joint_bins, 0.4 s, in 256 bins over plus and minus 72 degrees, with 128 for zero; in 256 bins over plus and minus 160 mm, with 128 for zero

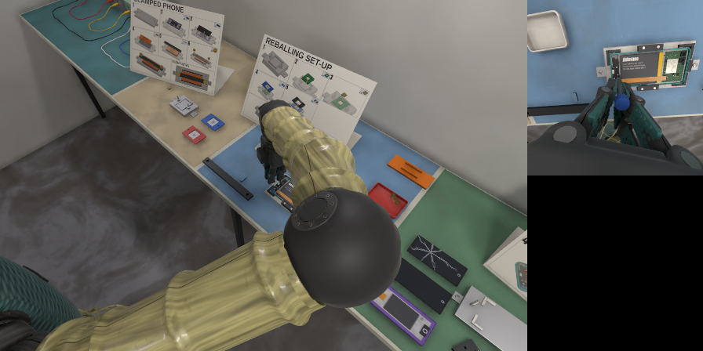R joints 136 42 28 106 -61 -60 -104, 723 -332 95, -1 0 -100, -63 -78 0, 8. Torso joints 546. Base. Camera 218 -550 856, 52 26 -81, 44 -90 -1

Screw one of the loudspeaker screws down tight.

130 123 124 127 133 132 155 15 128 128 128 128
